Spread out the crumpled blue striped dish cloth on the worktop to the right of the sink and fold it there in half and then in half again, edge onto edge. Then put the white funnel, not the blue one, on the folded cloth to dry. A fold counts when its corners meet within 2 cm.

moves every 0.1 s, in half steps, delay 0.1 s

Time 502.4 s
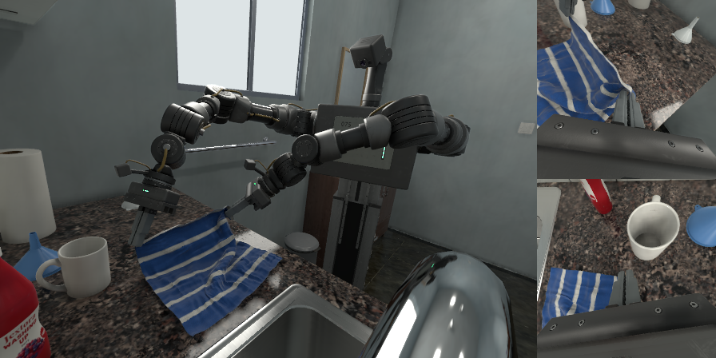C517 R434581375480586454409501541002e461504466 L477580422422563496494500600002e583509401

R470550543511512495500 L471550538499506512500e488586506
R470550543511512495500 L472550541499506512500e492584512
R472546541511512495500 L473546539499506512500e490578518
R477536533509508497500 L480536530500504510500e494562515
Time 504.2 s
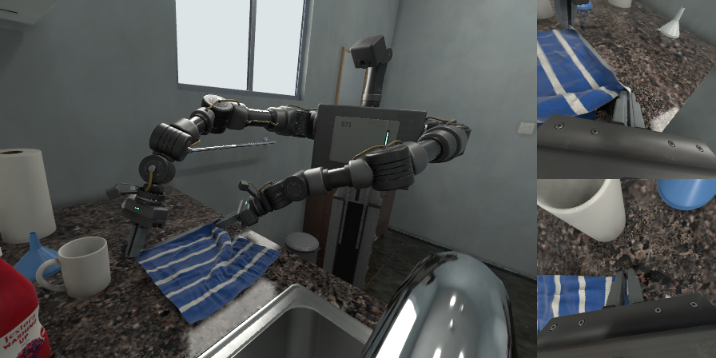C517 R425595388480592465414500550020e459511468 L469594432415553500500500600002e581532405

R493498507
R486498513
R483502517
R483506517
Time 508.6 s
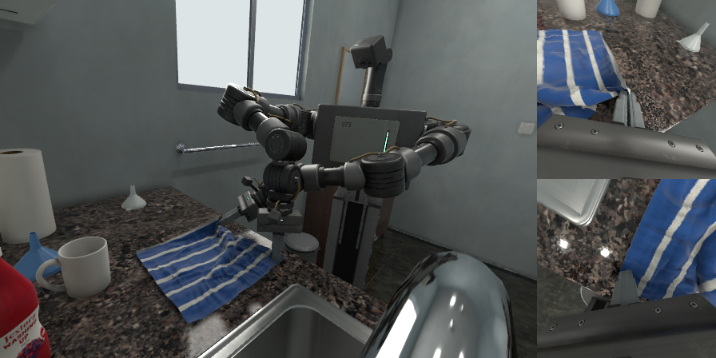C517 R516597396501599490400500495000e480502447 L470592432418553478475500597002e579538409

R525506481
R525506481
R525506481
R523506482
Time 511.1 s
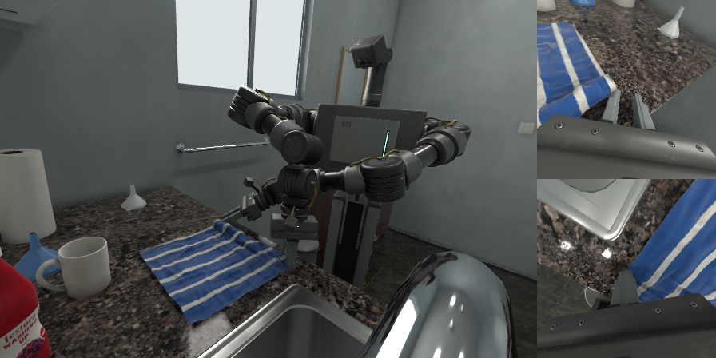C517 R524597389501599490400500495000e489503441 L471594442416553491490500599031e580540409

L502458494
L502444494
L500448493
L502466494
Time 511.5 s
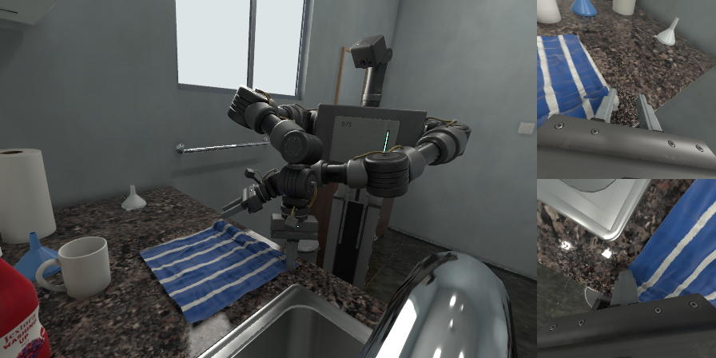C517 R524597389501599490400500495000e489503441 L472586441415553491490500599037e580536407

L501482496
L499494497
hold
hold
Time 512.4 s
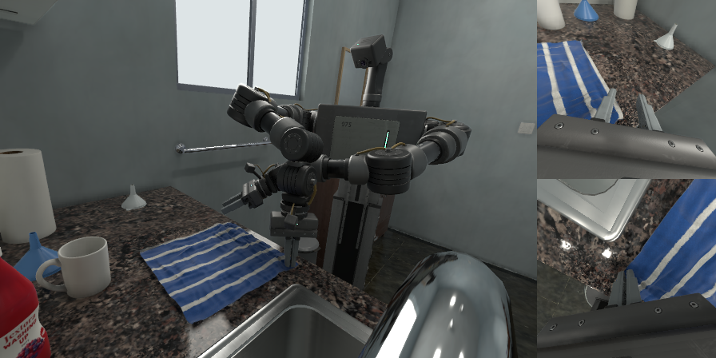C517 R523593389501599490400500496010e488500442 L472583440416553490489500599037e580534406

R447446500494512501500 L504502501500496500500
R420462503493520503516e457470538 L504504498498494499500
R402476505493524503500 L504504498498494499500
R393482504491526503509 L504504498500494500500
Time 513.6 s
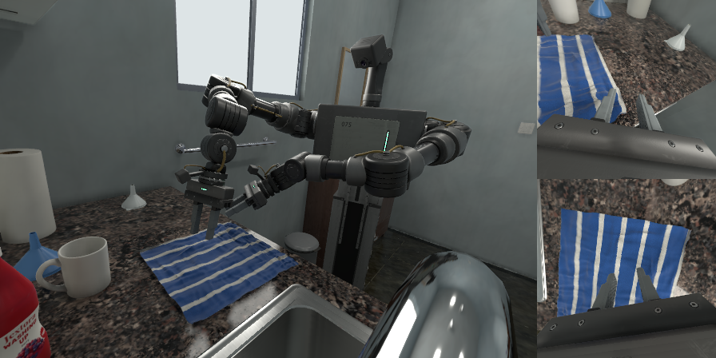C517 R465580391486596476410498543036e465495464 L475585439418554481478500597037e580536407

R391518500492524504500 L504504501
R393520499492524504500 L503502499500496500500
R393520499492524504500 L502500497
R398518500491522503500
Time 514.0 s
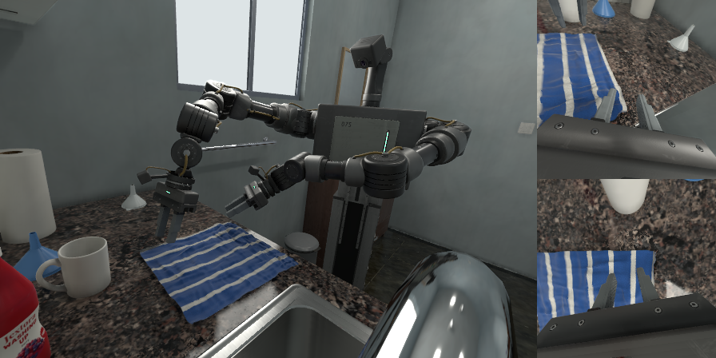C517 R439584391479594474420499560036e461501467 L475585439419554479474500597037e580537408

R420514500493518503500
R446510501496512502500 L502500501
R474504499
R493500500499502502500
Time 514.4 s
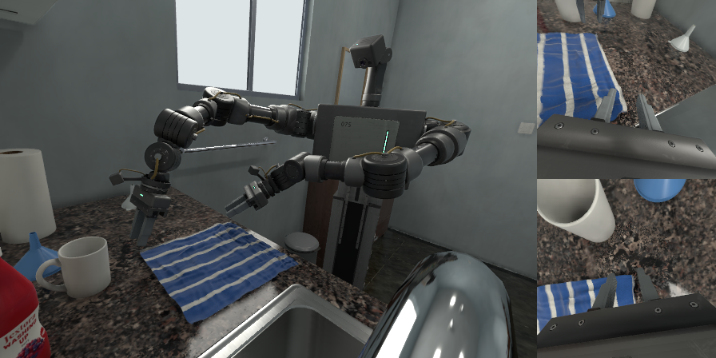C517 R426587391476593473426500567036e460505467 L475585439419554479474500597037e580537408

hold
hold
hold
R503506499 L500506500
R504514501500500500497 L500514500500500500497
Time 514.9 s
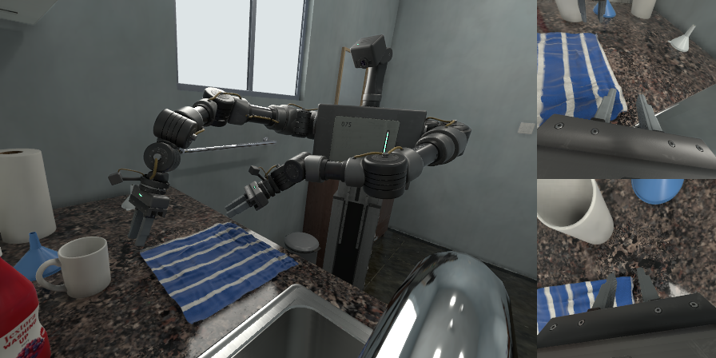C517 R427587391475593473426500567036e460505467 L475585439419554479474500597037e580537408

R505524503 L499524502
R504530505 L499530502
R504534505500500500496 L497534501500500500497
R505532503 L500532500
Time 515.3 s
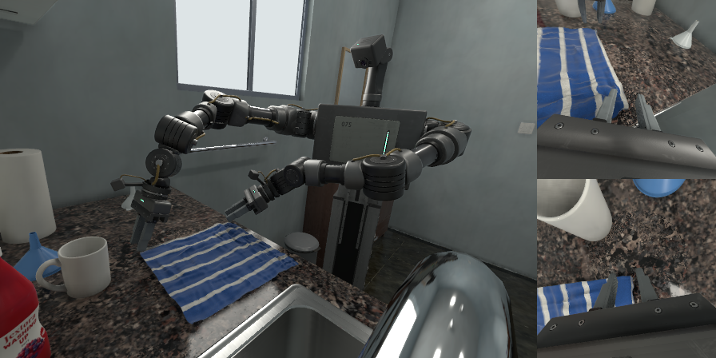C517 R427592392475593473426500567032e459509467 L475591439419554479474500597032e579540409

R507528505 L500528500
R505518503 L500520500
R503510502 L500510500
hold
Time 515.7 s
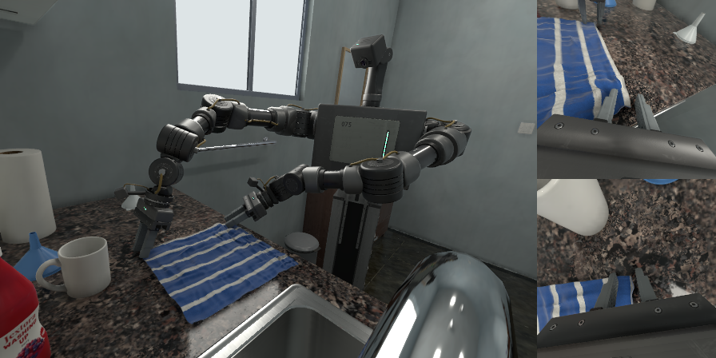C517 R428596392475593472426500567032e459510468 L475595439418554478474500597032e579541410

hold
hold
R501512498500500500485 L501508496501500496484
R502512497 L500508493
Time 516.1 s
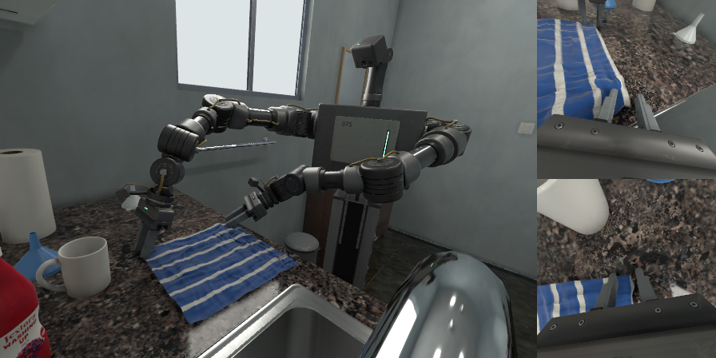C517 R429596392475593472426501567031e459511468 L475595439418553478474500597032e579541410

R505512493503500499469 L502508490502500497468
R508512491 L502508487
R506512492 L502508487
R502512497 L501508488
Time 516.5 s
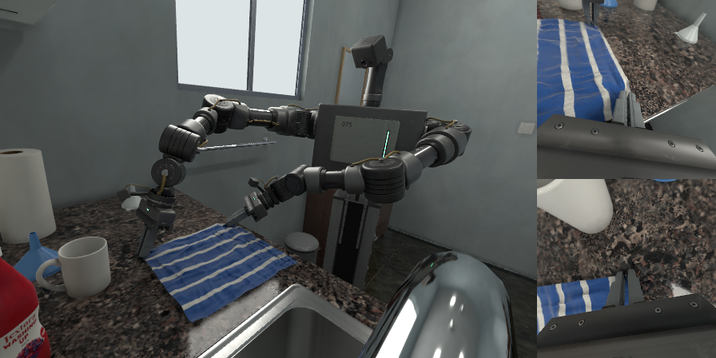C517 R430596391475593472426501567003e459511467 L476595438419554478474500597002e580541409

R501510498
L499506494
R501506498 L500502493
R505494496 L502490489
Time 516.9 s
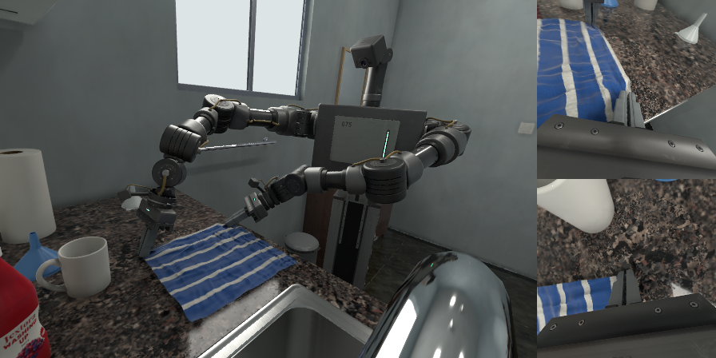C517 R430596391475593472426500568003e460511466 L476595437419554479475500597002e580541408

R508480491 L506476487
R511466491 L507464486
R513462492 L510464490
R509474497 L506476495
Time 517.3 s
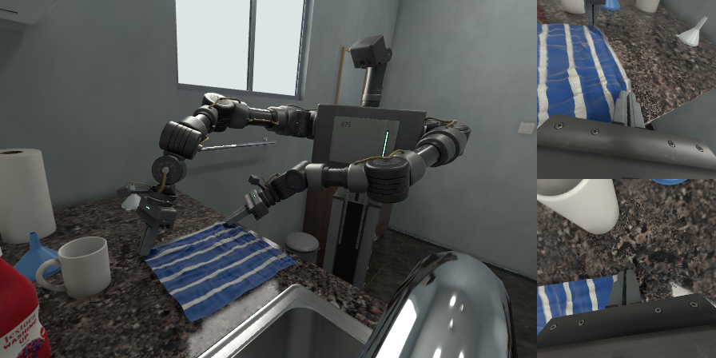C517 R432593389475593473426500567003e461508465 L476591435419555479474500597002e582539406

hold
R498500499
hold
hold
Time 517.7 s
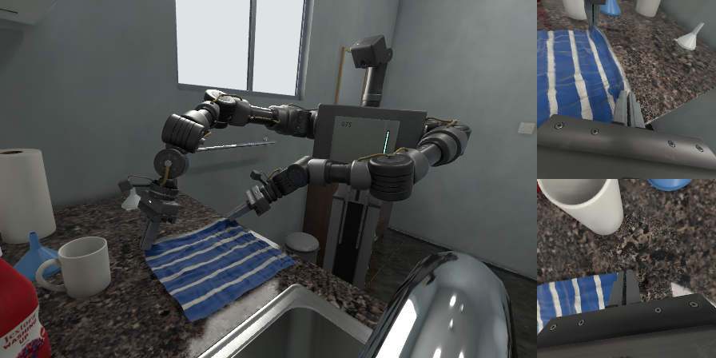C517 R433590389475593473426500568003e461507465 L477588434419555479474500597002e582537405

R510486492499498502500 L513488492
R520472482 L523474482501498498500
R536454466496498502500 L536454466501496496500
R545442456496496502500 L544440457502496494500
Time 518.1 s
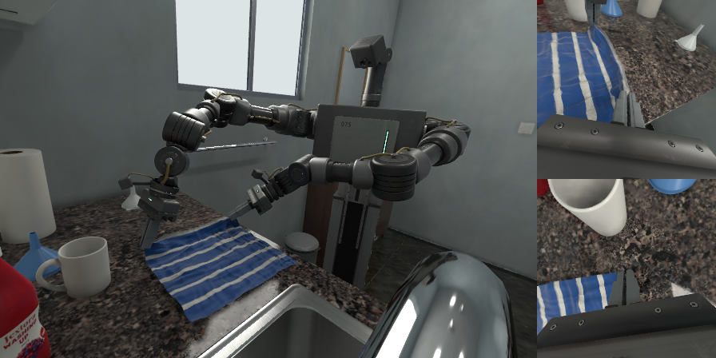C517 R434587387475593472426500567003e462505465 L479585432420555478474500597002e584536403

R552432449495494504500e535454471 L552432449502494494500
R556432447497494505500e542456468 L556436447503494492500
R559446443497494505500 L561450443503494492500
R561466440495496504500 L564470440503494492500
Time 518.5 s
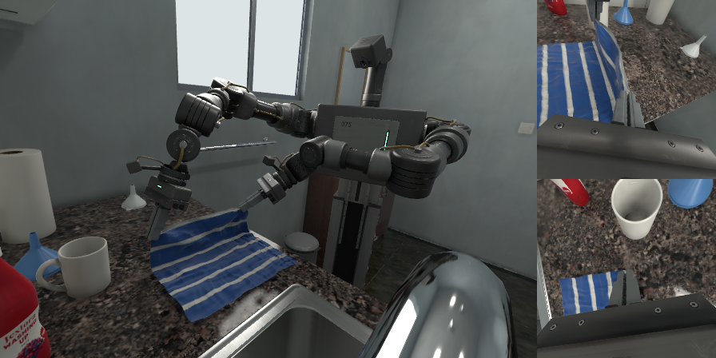C517 R444574377474591468423500564003e468497459 L489573423423559477471500596002e590530395

R564494435492494504500 L564494435502492490500
R564516435494494505500 L564516435502492490500
R558536441494494505500 L560538442503494492500
R554550447495496504500 L556552447503494492500
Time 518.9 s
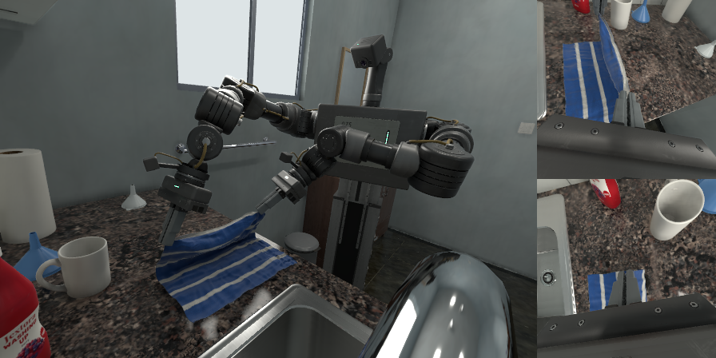C517 R457571364472589464421500561003e478497450 L502570410428564474466500594002e600527387

R550558452495496504500 L553558452503494492500
R548558455495496504500 L548558455502494494500
R543552459495496504500 L543554459502496494500
R537546465496496502500 L538546466501496496500
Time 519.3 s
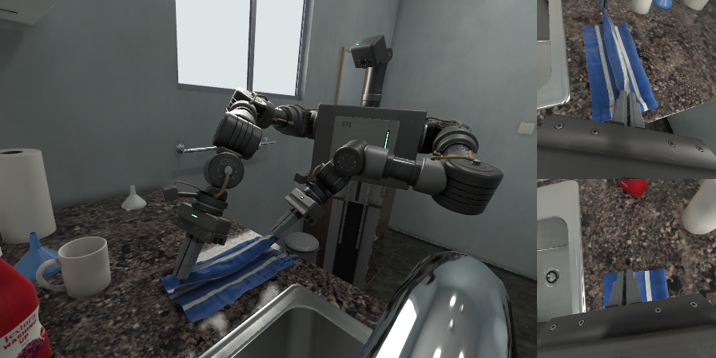C517 R468583354471587460419500559003e488507441 L514582399432568472462500593002e611534381

R529538472496496502500 L531540473502496497500
R523534477 L525536478502498497510
R518528481499498502500 L520528482499498497504
R515522486499498502510 L516522484499498497511
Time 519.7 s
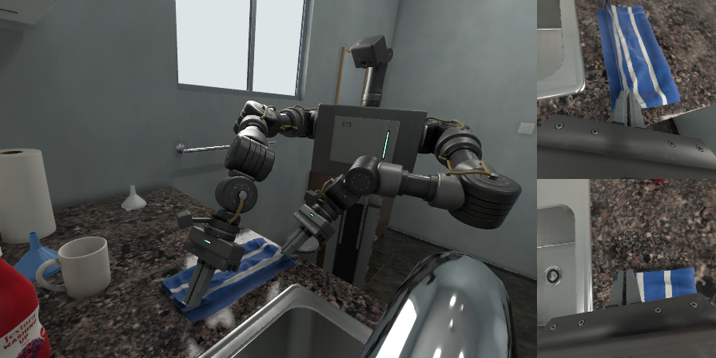C517 R475592347470585457418500557003e497516435 L521591393435570472460500592002e620540378

R511512491 L510512490
R506504495498500499519 L506504495500500500510
hold
R501498498500500500500 L502500497
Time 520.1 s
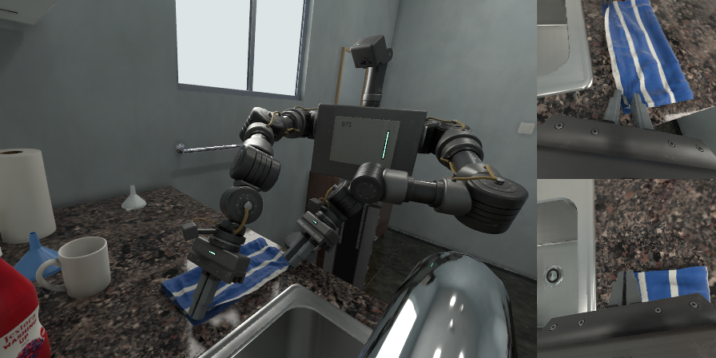C517 R477594345471585456417500556003e499518434 L523594391436571471460500591022e622541378

R507498493 L506500492
R514500487 L512500489
R516504484 L517500485
R519504484 L520502482
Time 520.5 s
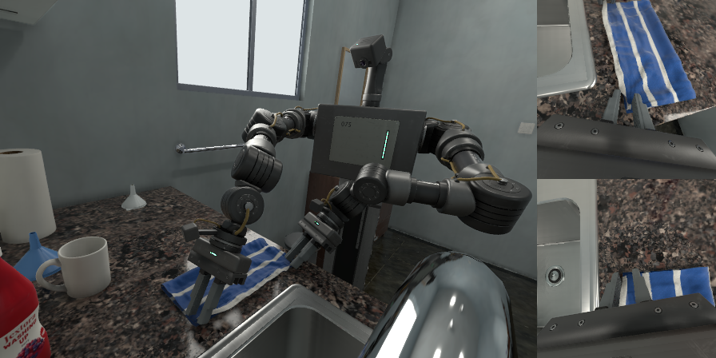C517 R478594343471585456417500556022e502519433 L524594390436571471460501592022e624541377

R514506487 L514506487
R507508493500500500505 L507508493500500500505
R502504497 L502502497
R501494498500500500511 L498492499500500500510
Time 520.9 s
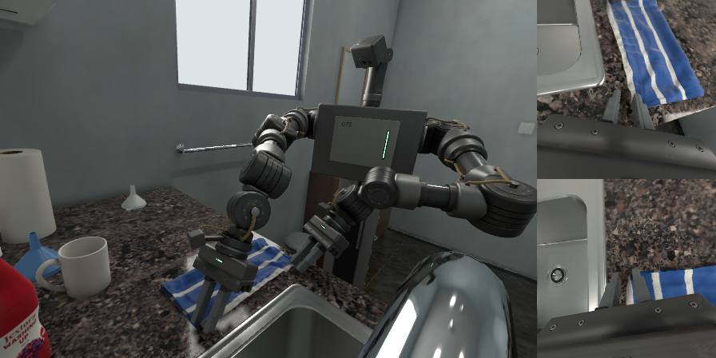C517 R481595341471585456417500556026e510522431 L527595387435571471460500592027e628542376

R500476500 L498476499
R499454502 L499456502
R492432509 L493434510e476444496
R485424519 L485426519
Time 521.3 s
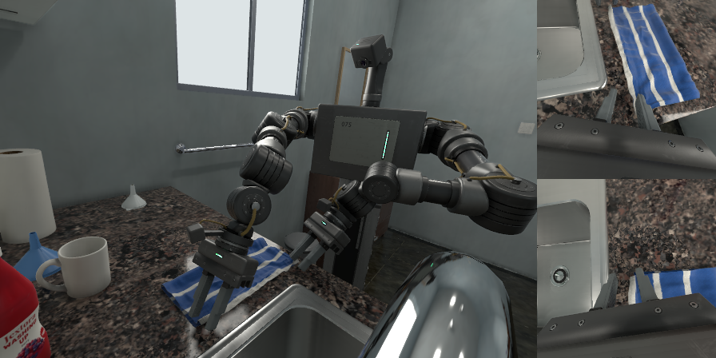C517 R481591340470585456417500556033e508519431 L527590386435571471460500592034e627538376

R481434521 L481436521
R483454517 L483454517
R490476508 L490476508
L497492501
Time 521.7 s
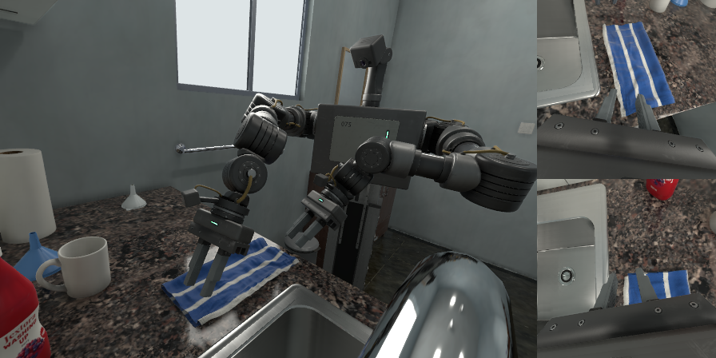C517 R478578344471585456417500556033e500508435 L524577390435571471460500592034e621528376

R503498499
hold
hold
R504502512500494500500 L499500502500504500500
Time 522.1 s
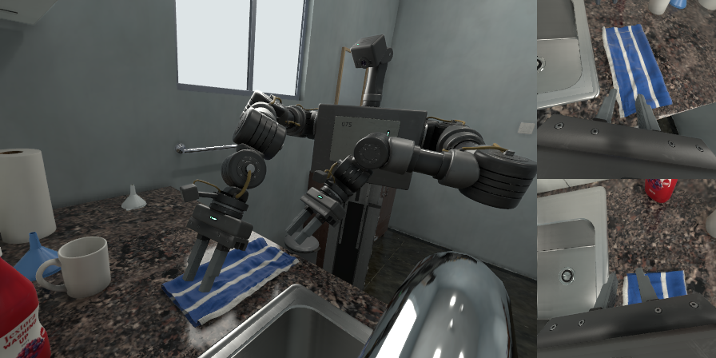C517 R478576344470585456417500556033e499506435 L523576390435571471460500592034e620527376

R511506527500486500500 L501502503501510498500
R519508547497476501500 L501506503499516497500
R524508563497470501500e408468563 L501508506499522497500
R528506573498464499500 L502510508499526497500
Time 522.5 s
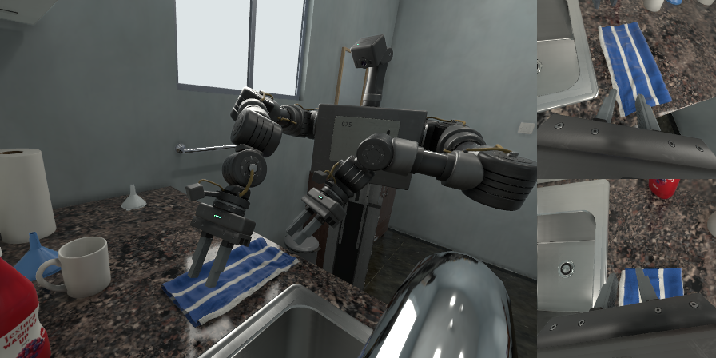C517 R480578349474585454413500549033e489504441 L523577390434571476466500594034e622527375

R531510575498462499503 L503510507501526496500
R533510576498462499500 L504512505501526496500
R533510576498462499500 L502510504501528496500
R531510575498462499500 L503510507499528497500
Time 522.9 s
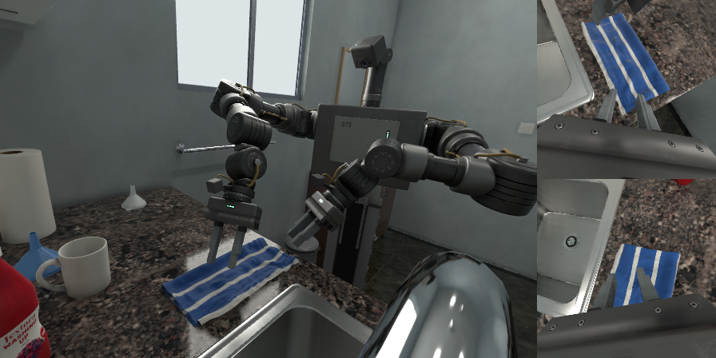C517 R487580367489584446402501521036e469499458 L524579392433574490486501599034e627530374

R531510578498462499500 L503510507499526497503
R531510578500462500500 L504512505501526496500
R531510575500462500500e460498558 L504510505501526496500
R531512575498462499500 L504510505501526496500
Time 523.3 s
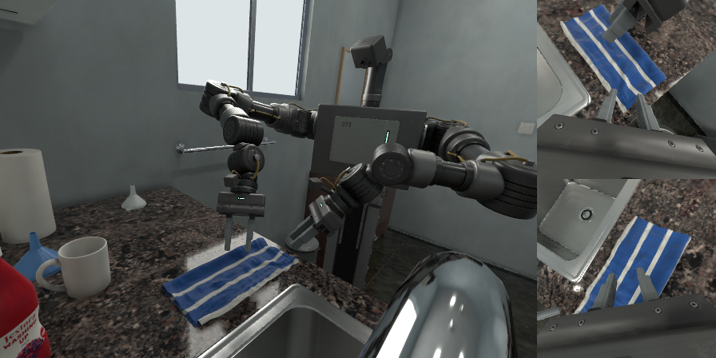C517 R492581381502583444400501498036e461499468 L524581393434575501503502600037e628530374

R530512577498464499500 L504510505501526496500
R530512579498464499500 L504510505501526496500
R530510579500462500500 L504510505499526497500
R531510578500462500500 L505510506499526497500
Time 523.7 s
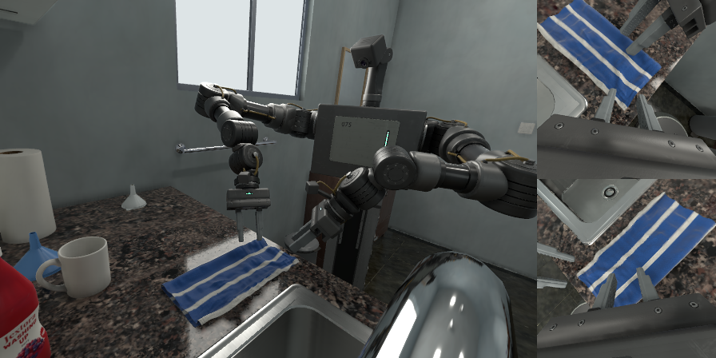C517 R499584399518582446405501469036e451502483 L525584394438577515524501597037e628530374

R528510573500464500500e479508548 L505510506501524496500
R522508559498472499500e484506540 L505508503501520496500
R516506540498480499500 L502504501501514498500
R508502520 L502502501500508500500
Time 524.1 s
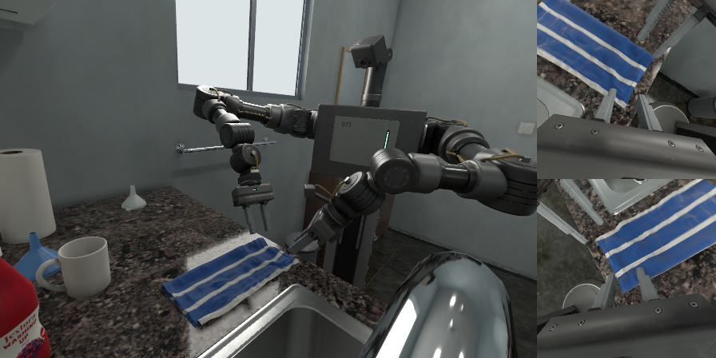C517 R504585411529582450414500450036e448503490 L526585395443579523538500592037e627529374

hold
L500500500
hold
hold
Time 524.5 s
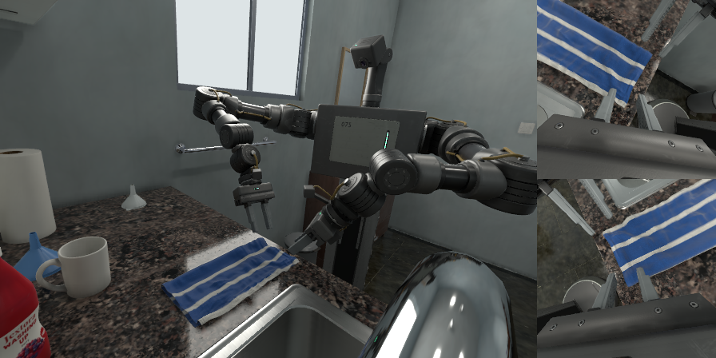C517 R505586414531582451416500446036e448503492 L526586395444579526541500591037e626528374

R502508501 L499506502
R502516501 L499514502
R502524501 L499524502
R500530500 L499530502500500500497
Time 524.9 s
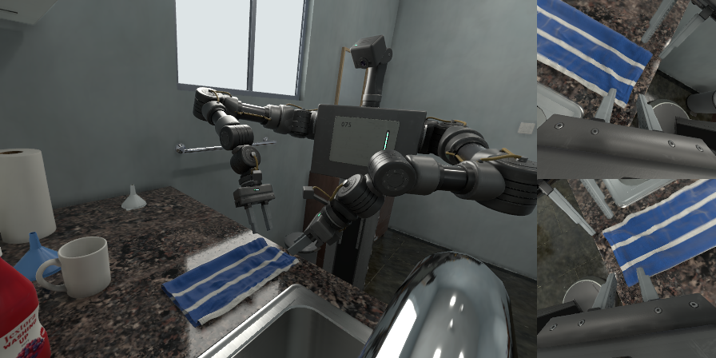C517 R505587414531582451416500446036e448504492 L526587395444579526541500591037e626529374

R503534499 L498534503
R503534499 L498534503
R502528501 L499526502
R502520501 L499518502
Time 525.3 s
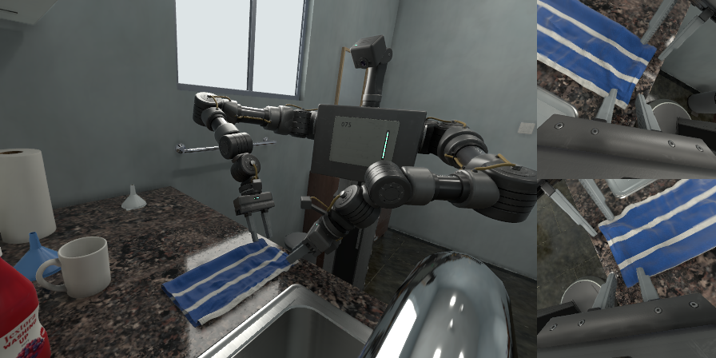C517 R506594414531582451416500446036e447509490 L525594396444579526541500591034e625533375

L499510502
R499508502503500499497
hold
hold
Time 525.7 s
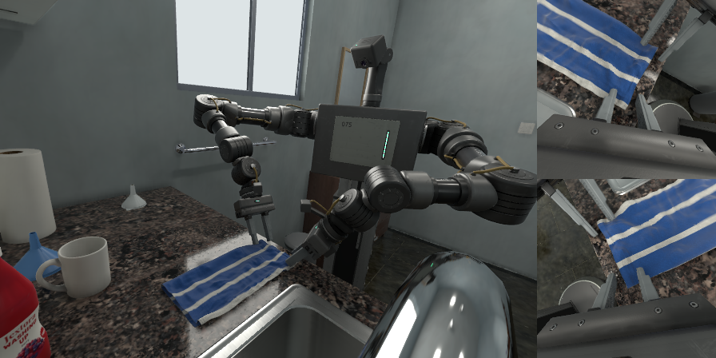C517 R506595414531581451416499446033e447511490 L525595396443578525541501591034e625535375

hold
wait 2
R496510499503500499484 L498508496501500498483
R491510496503500499467 L497508491501500498466
R486510493 L495510487
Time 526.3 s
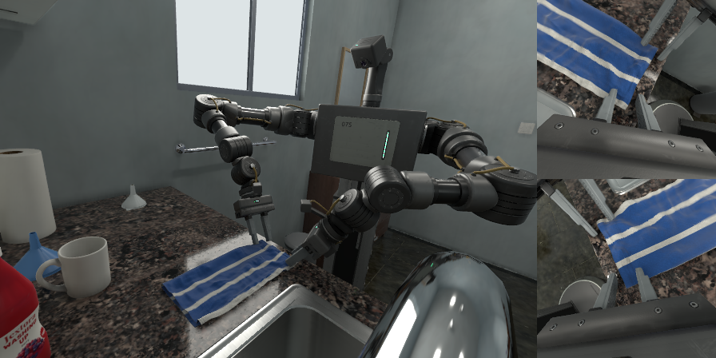C517 R506595414531582451416500446033e447511490 L525595396443578525541501591029e625535375

R487510494 L495510487
R492510497 L497508493
R494508498 L499508494
hold
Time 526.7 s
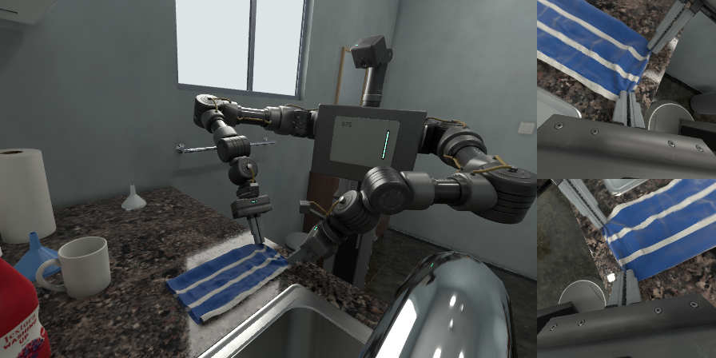C517 R504595413531581451416500446003e447511490 L524595394443578525542501591003e624534376

R494504498 L498504496
R493492495 L495492494
R491478489 L490478490
R490466486500500500500e503472499 L488466489
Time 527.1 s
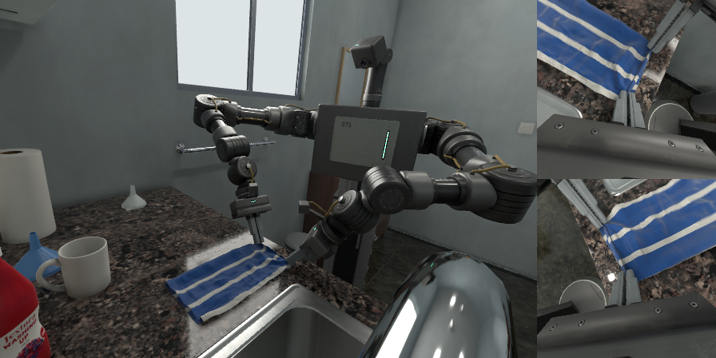C517 R503595412531582452416501446003e447510490 L523595393443578526541500591003e624534376

R492464490e503470499 L491462492
R496476495e502482501 L495474497
hold
hold
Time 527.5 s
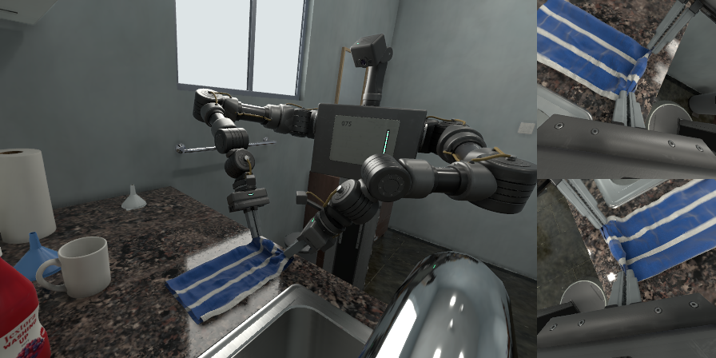C517 R501589410531582452416500446003e448505490 L521588392444579525541500591003e622529376

hold
R500498500
hold
hold
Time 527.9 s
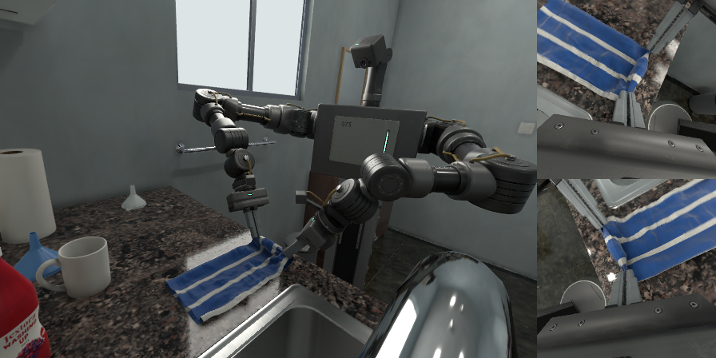C517 R501589410531582452416501446003e448505490 L521588392444579525541500591003e622529376

hold
R500498500
hold
L500500500
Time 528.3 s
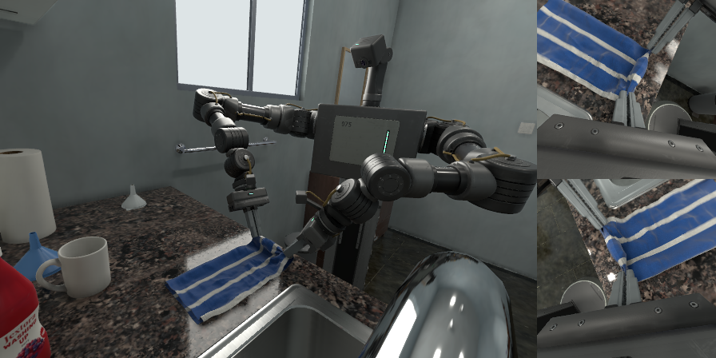C517 R501589410531582452416501446003e448505490 L521588392444579525541500591003e622529376

hold
hold
R500488500 L500486500500498500500
R498470499 L498470499
R497446498 L499446497501496503500
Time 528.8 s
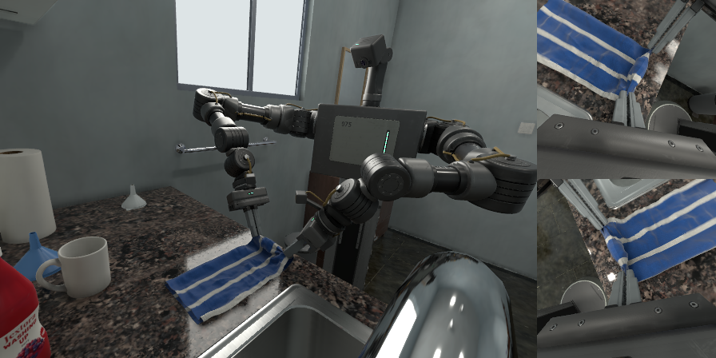C517 R501588410531582452416501446003e448505491 L521587392444579525541500591003e622529376

R495428497 L498430496501496503500
R493418493 L495420494502494504500
R491420492e508450513 L493422493502494504500
R491438492 L492438490502494504500
